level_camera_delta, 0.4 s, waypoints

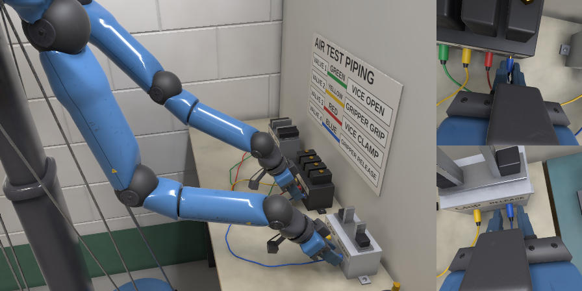R 249 715 661, 66 74 11, 17 0 -99, 30. L 206 720 911, 51 86 8, 15 0 -99, 12. Base. Camera 770, -3 51 86, 100 5 0

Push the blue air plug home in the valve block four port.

R504503500500500501500 L508496500500500500488
